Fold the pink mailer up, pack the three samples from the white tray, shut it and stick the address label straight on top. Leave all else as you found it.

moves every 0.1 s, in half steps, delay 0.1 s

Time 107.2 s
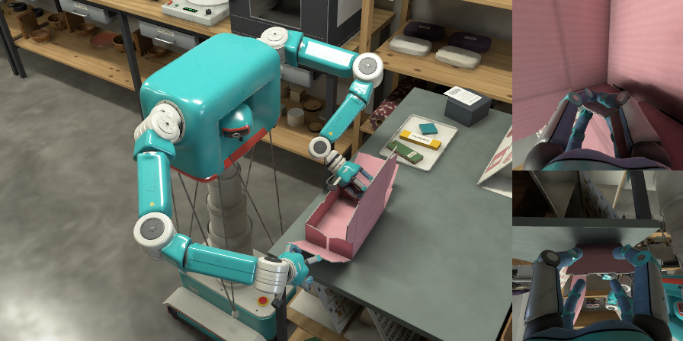C540 R518776477542564565465445576059t500463623i537500623m500536623r463500623e429735471 L574788557572551452431561461000t500506621i507500622m500492622r492500622e576720626

R526528542500500500500 Li461498456r539498457
R530508549 Li461498457r539498458
R531490550500500500500 Li461498457r539498458
R530476549499500501500e517490498 Li461498456r539498457
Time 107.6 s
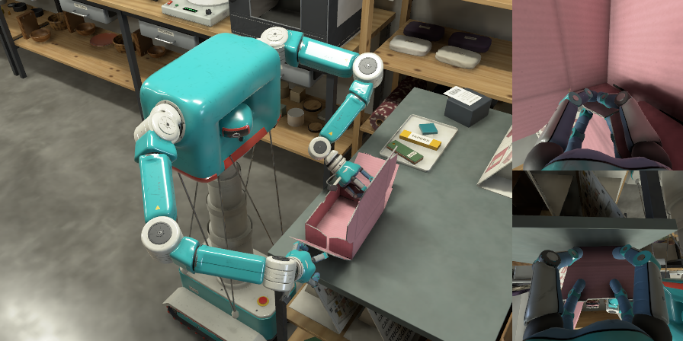C540 R524781487542563566465445576059t500463623i537500623m500536623r464500623e433740473 L574788557572551452431561461000t500506621i507500622m500492622r492500622e576720626

R529470547494500503500 Li461498456r539498457
R529468547487500507500 Li461498456r539498457
R529470547481500512500 Li461498456r539498457
R530472549477500514500 Li461498456r539498457
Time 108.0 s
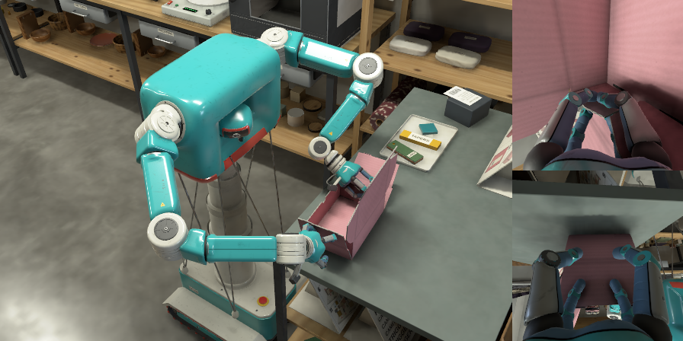C540 R530775496540568561467449579059t500463623i537500623m500536623r464500623e436737472 L574788557572551452431561461000t500506621i507500622m500492622r492500622e577720626

R531478550474500516500 Li461498456r539498457
R530484549471500519500 L498512504i461498457r539498458
R529488545467500520500 Li461498457r539498458
R524494540464500520500r499500501e570452519 Li461498457r539498458
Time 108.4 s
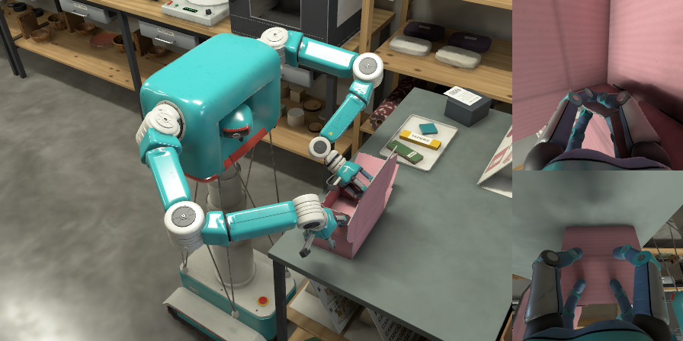C540 R537772507530584546473461588059t500463623i537500623m500536623r465500623e447729473 L574788557572551452431560461000t500506621i507500622m500492622r492500622e577720626

R520500533461500523500r498500501 Li461498457r539498458
R512504522470500520500r496500501 Li461498457r539498458
R507502510486500511500m500502501 Li461498457r539498458
Rr495500501 Li461498456m500539453r539498457
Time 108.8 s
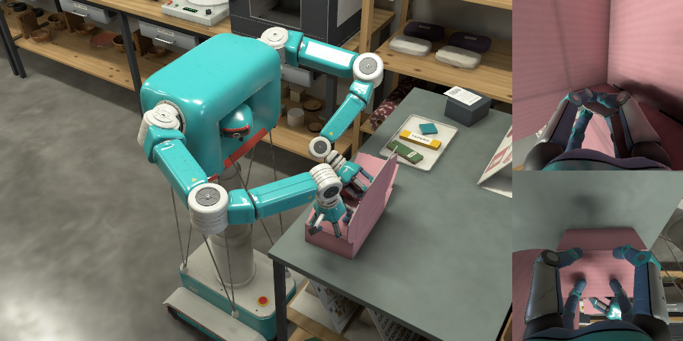C540 R540772512516595525477479595059t500463623i537500623m500536623r466500623e461720478 L574788557572551452431560460000t500506621i507500622m500492622r492500622e576720626

Rr495500501 Li461498457m500539454r539498458
R499500501r495500501 Li461498457r539498458
R501502504491498505500m500501500 Li461498457r539498458
R508508509477498514500 Lt500474478i461498457r539498458
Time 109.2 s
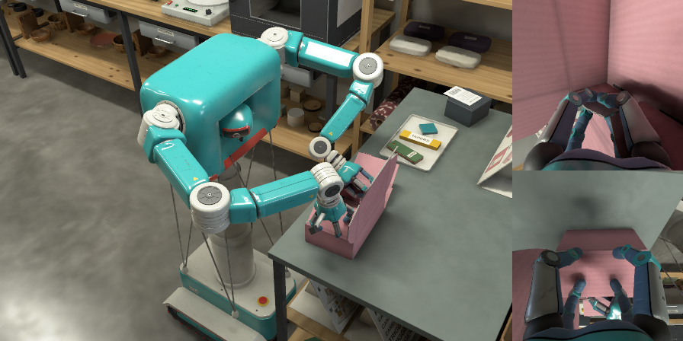C540 R540772512514596523477481595060t500463623i537500623m500537623r464500623e463719479 L574788557572551453431560461000t500506621i507500622m500492622r492500622e577720626

R512518513468498519500 Li461498457r539498458
R510526510468498519500r496500501 Li461498456r539498457
R506530503477500514500 Li461498456m500539453r539498457
R504530499487502507500r497500500 Li461498456r539498457
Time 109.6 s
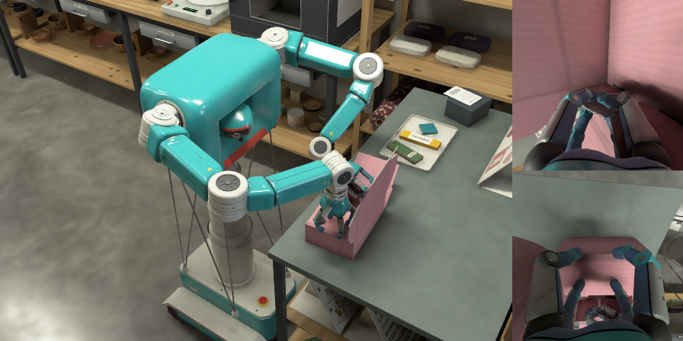C540 R542777514503600504477497597060t500463623i537500623m500537623r462500623e472717485 L574788557571551453431560461000t500506621i507500622m500492622r492500622e576720626

R504530496493500504500 Li461498456r539498457
R504532496r498500500 Li461498456r539498457
R504530496 Li461498456r539498457
R504530496m500499500r499500500 Li461498456r539498457
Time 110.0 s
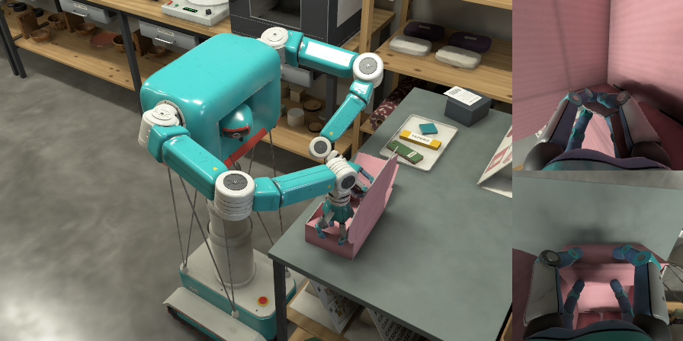C540 R543784513500600500477500597061t500463623i537500623m500538623r460500623e476721488 L574788557571551453431560461000t500506621i507500622m500492622r492500622e577720626

R503524497r501500500 Li461498457r539498458
R501512499r503500500 Li461498456r539498457
Rm500498500 Li461498456r539498457
Li461498456r539498457
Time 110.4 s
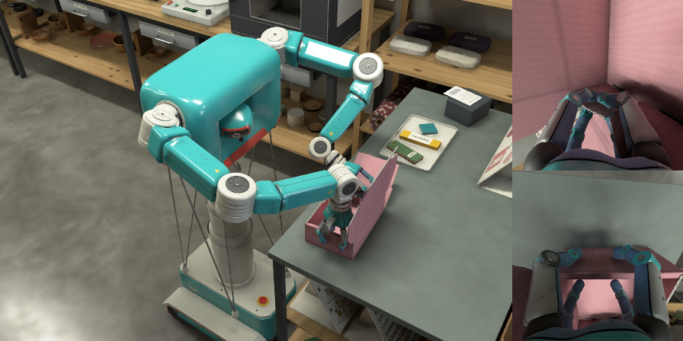C540 R544788513500600500478500597061t500463623i537500623m500538623r461500623e476722489 L574788557572551452431560461000t500506621i507500622m500492622r492500622e576720626

Rm500497500r503500500 Li461498456r539498457
R499500499t500509500i491500500m500499500r501500500 Lt500475478i461498456r539498457
R496504496t500513500i488500500m500501500 Li461498456r539498457
R497506494t500513500i488500500m500501500 Li461498456r539498457
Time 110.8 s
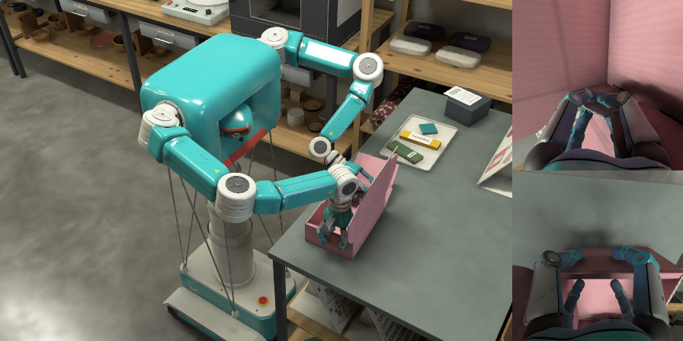C540 R543788512500600500478500597055t500470624i531500624m500538623r461500623e476723489 L574788557571551452431560461000t500506621i507500622m500492622r492500622e576720626

R497506494t500498500i488500500 Li461498456r539498457
R497504497t500506497i492500497m500488498r512500498 Li461498456r539498458
R499504499t500506496i492500495m500487497r513500497 Li461498456r539498458
R500506497t500510497i490500495m500484497r516500497 Li461498457r539498458
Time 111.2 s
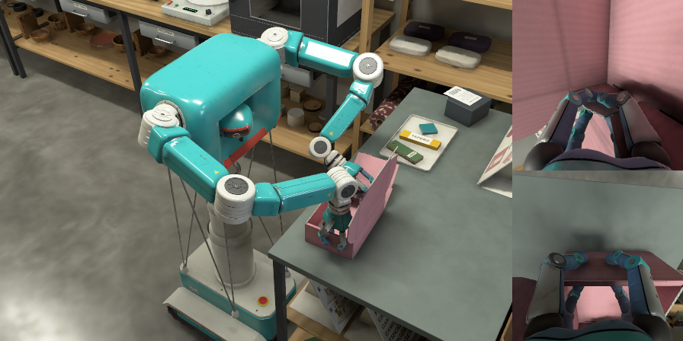C540 R543789512500600500477500597047t500474623i524500623m500535623r465500623e476723489 L574788557571551452431560461000t500506621i507500622m500492622r492500622e577720626

R500506497t500508498i489500496m500488497r512500497 Li461498457r539498458
R499504496t500508498i489500496m500490498r510500498 Li461498457r539498458
R499504496t500508497i488500495m500491497r509500497 Li461498457r539498458
R499506496t500508497i487500495m501489497r511500497 Li461498457r539498458
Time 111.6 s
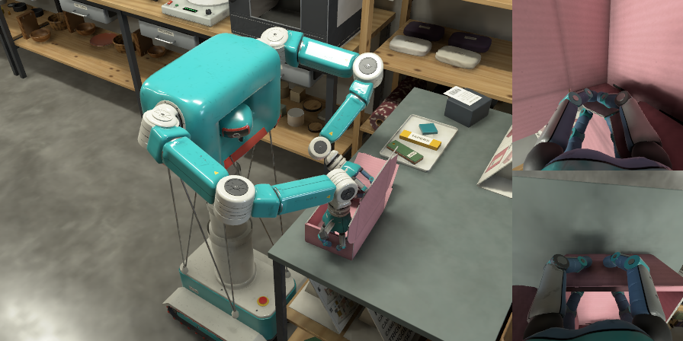C540 R543790511500600500477500597033t500480621i520500621m500527621r473500622e475724488 L574788557571551452430560461000t500506621i507500622m500492622r492500622e577720626

R497508494t500509496i486499494m501487496r512499496 Li461498457r539498458
R497512491t500510496m501486495r514499495 Li461498457r539498458
R497514491i485499493m501485495r515499495 Li461498457r539498458
R496514490t500511495i484500492m500483493r517500493 Li461498457r539497458
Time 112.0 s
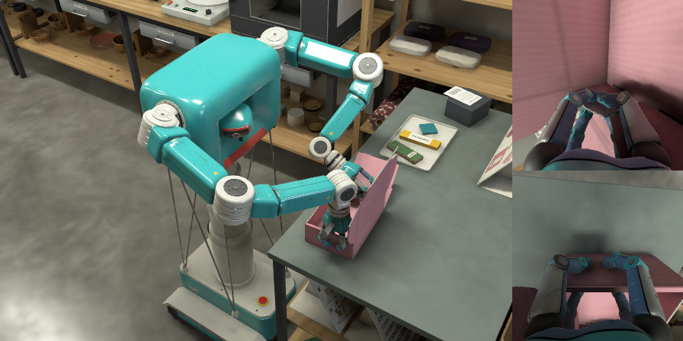C540 R543790511501600501477500597032t500481621i519500621m500527621r473500621e475724488 L574788557571552453430560461000t500506621i507500622m500492622r492500622e576720626

R497514491499502501500t500511495i483500492m500481493r518500493 Li461498457r539497458
Rt500512494i482500491m500481492r519500492 Li461498456m500539452r539497457
Ri481500490m500480492r520500492 Lt500475479i461498457r539497458
Rt500513493i480500489m500479491r521500491 Li461498457r539497458
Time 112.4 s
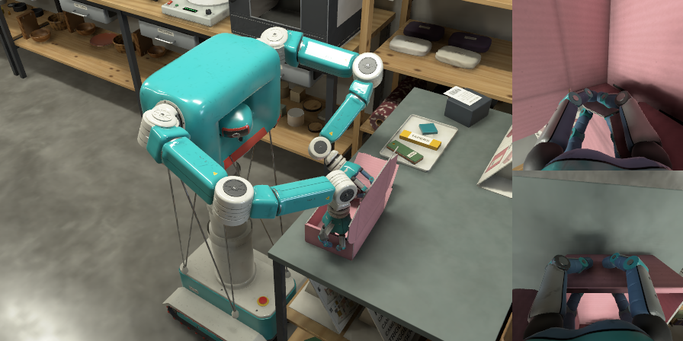C540 R543791510501600501477499597031t500482621i518500620m500526621r474500621e475724488 L574788557571552453430560461000t500506621i507500622m500492622r492500622e576720626

Rt500514493i479500488m500477490r522500490 Li461498457r539497458
R496514493t500515492i478500487m500476489r523500489 Li461498457r539497458
R496516493t500513493i479500489m500478490r522500490 Li461498457r539497458
Rt500511495i483500492m500481493r518500493 Li461497457r539497458
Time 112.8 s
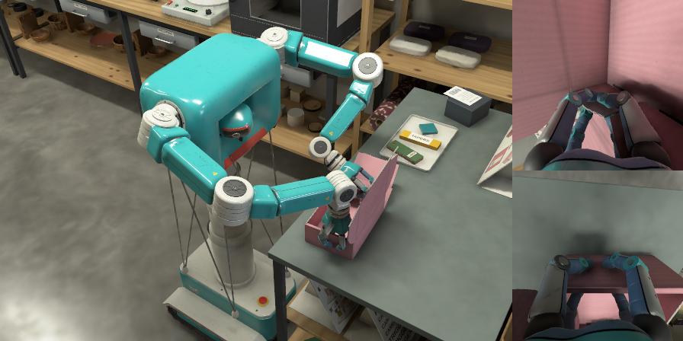C540 R543791510501600501477499597030t500482621i518500620m500526621r474500621e475724488 L574788557571552453430560461000t500506621i507500622m500492622r492500622e576720626

R496518493t500509496i486500493m500484494r515500494 Li461497457r539497458
R496520493t500507497i488500495m500487496r513500496 Li461497457r539497458
R496522493t500506497i490500495m500488496r511500496 Li461497456r539497458
R496526493t500506498i491500496m500489497r510500497 Li461497456r539497458
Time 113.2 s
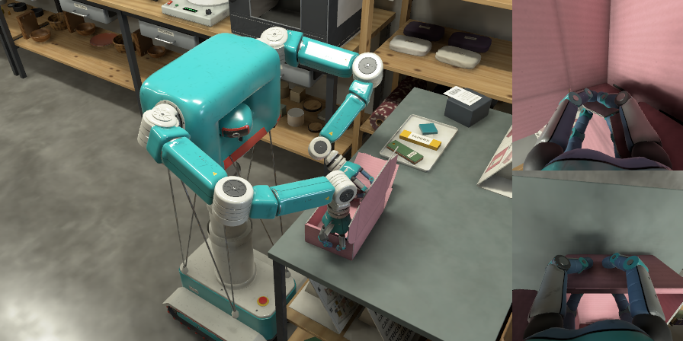C540 R543791510502600501477499597031t500482621i518500621m500526621r474500621e474724488 L574788557571552453430560461000t500506621i507500622m500492622r492500622e576720626

Rt500505498m500490497 Li461497456r539497458
R496526493i492500497m500491498r508500498 Li461497456r539497458
Rt500505498 Li461497456r539497458
Rm500492498 Li461497456r539497458
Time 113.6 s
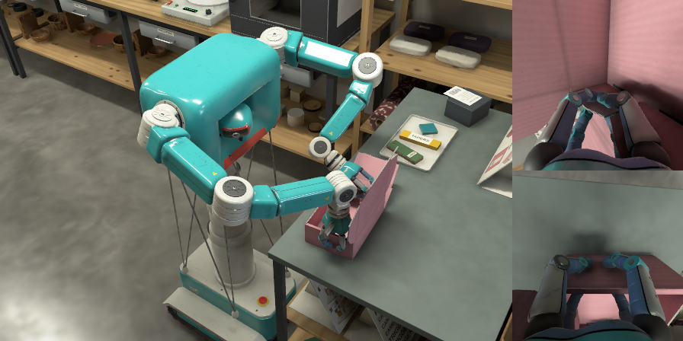C540 R543791510502600501477500597031t500482621i519500620m500526621r474500620e474725488 L574788557571552453430560461000t500506621i507500622m500492622r492500622e576720626

Rt500504498r507500499 Li461497456r539497458
Ri492500497 L498506504t500486491i475498482m500526480r524498482
Rt500504499 L497500503t500499500i499500500m500501500r501500500e497518500
L499498501t500501500i501500500m500499500r499500500e498522504
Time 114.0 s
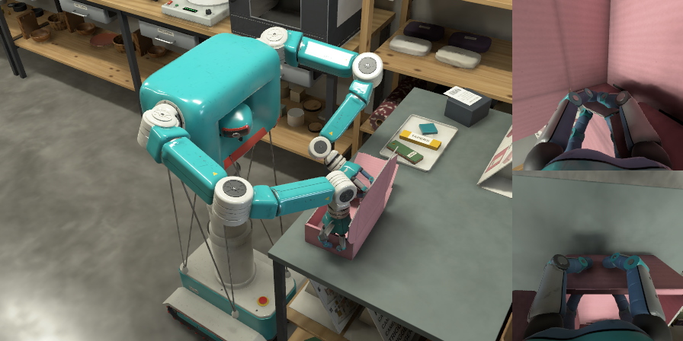C540 R543791510502600501477500597031t500481620i519500620m500526621r474500620e475725488 L574788557572551453431560460002t500507622i507500623m500492623r491500623e577721626

L499500501t500502500i503500500m500497500r497500500
Lt500503499i503500499m500497499r497500499
Lt500508499i509500499m500492499r493500499
Lt500514500i514500500m500487500r487500500
